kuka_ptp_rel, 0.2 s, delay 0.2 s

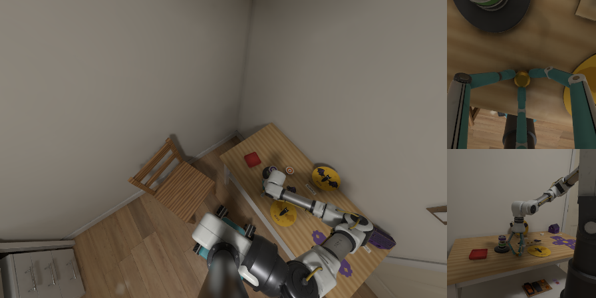R joints 66 34 -112 116 55 -70 -140, 399 -61 20, 0 0 -100, -60 -80 0, 27, tips 0 -19 199, 18 11 199, -18 11 200. Torso joints 489. Base. Camera 29 27 1213, 37 24 -90, 54 -84 0

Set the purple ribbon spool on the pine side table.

PTP_REL {A1 1.15, A2 0.80, A3 1.52, A4 2.10, A5 1.60, A6 -1.84, A7 3.20}
GRIP(63.7)
SET_thumb({thumb_x 0.0, thumb_y -12.1, thumb_z 1.0})
SET_index({index_x 10.4, index_y 5.5, index_z 0.0})
SET_middle({middle_x -9.7, middle_y 5.4, middle_z 0.0})
